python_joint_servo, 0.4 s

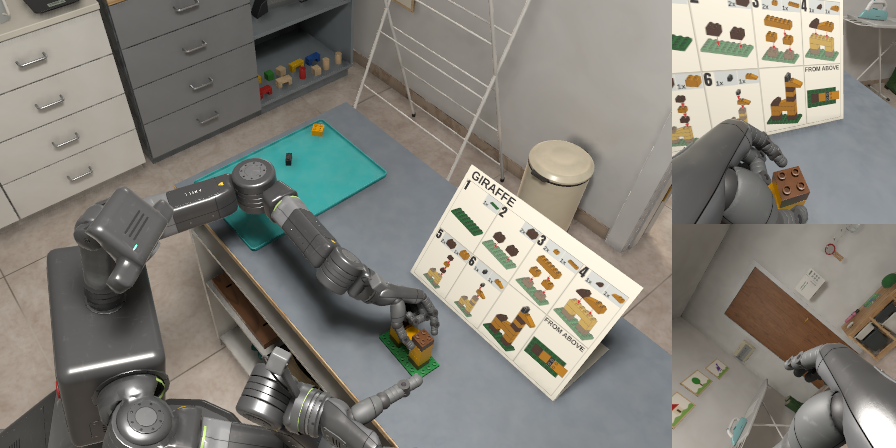R joints 77 19 13 133 -20 -101 77, 451 -447 424, 99 -11 6, -12 -99 10, 96, tips 15 -12 123, 21 106 124, 4 106 125, -13 107 122, -28 104 102. L joints 104 7 -88 84 48 -59 117, 614 -166 101, 14 -67 -73, -97 -22 2, 28, tips 16 -17 124, 15 -77 125, 7 -43 70, -10 -40 61, -22 -40 56. Torso joints 161. Base. Camera 220 -716 1174, 24 62 -75, 94 -35 0
right.servo_j([1.337, 0.340, 0.229, 2.329, -0.349, -1.762, 1.339])
right.gripper.move(0.096)
right.move_thumb(0.015, -0.012, 0.123)
right.move_index(0.021, 0.106, 0.124)
right.move_middle(0.004, 0.106, 0.125)
right.move_ring(-0.013, 0.107, 0.122)
right.move_little(-0.028, 0.104, 0.102)
left.servo_j([1.809, 0.120, -1.535, 1.469, 0.836, -1.031, 2.050])
left.gripper.move(0.028)
left.move_thumb(0.016, -0.017, 0.124)
left.move_index(0.015, -0.077, 0.125)
left.move_middle(0.007, -0.043, 0.070)
left.move_ring(-0.010, -0.040, 0.061)
left.move_little(-0.022, -0.040, 0.056)
torso.move(0.161)
base.move(0.000, 0.000, 0.000)

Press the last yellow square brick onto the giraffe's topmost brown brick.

right.servo_j([1.340, 0.340, 0.226, 2.329, -0.351, -1.764, 1.339])
left.servo_j([1.853, 0.238, -1.495, 1.591, 0.876, -1.106, 2.057])
left.move_index(0.016, -0.077, 0.125)
left.move_middle(0.006, -0.044, 0.073)
left.move_ring(-0.010, -0.040, 0.064)
left.move_little(-0.021, -0.040, 0.059)
